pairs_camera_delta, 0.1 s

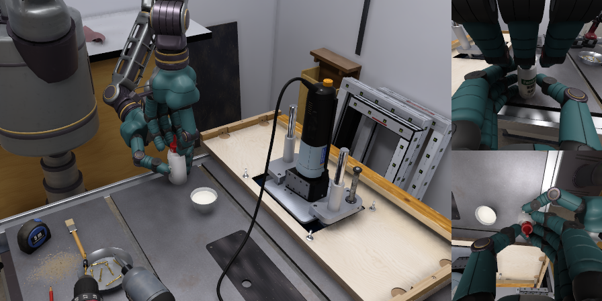R -139 -24 1235, -2 83 56, -61 -46 65, 26, tips 0 -27 232, 37 23 234, 0 27 235, -37 23 234. L -148 36 1285, 60 62 -51, -79 34 -51, 42, tips 0 36 231, 37 -31 234, 0 -34 235, -37 -33 235. Camera 809, 1 -83 -56

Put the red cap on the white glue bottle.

R: position x=+0 y=+0 z=+0 rotation rx=+0.0 ry=+0.2 rz=+0.2 grip=-15 thumb thumb_x=+0 thumb_y=+2 thumb_z=-1 index index_x=+0 index_y=+0 index_z=+0 middle middle_x=+0 middle_y=-3 middle_z=-1 ring ring_x=+0 ring_y=+0 ring_z=+0 | L: position x=+0 y=+0 z=+0 rotation rx=+0.0 ry=-0.2 rz=+0.0 grip=-15 thumb thumb_x=+0 thumb_y=-20 thumb_z=-7 index index_x=+0 index_y=+10 index_z=-3 middle middle_x=+0 middle_y=+11 middle_z=-3 ring ring_x=+0 ring_y=+11 ring_z=-4
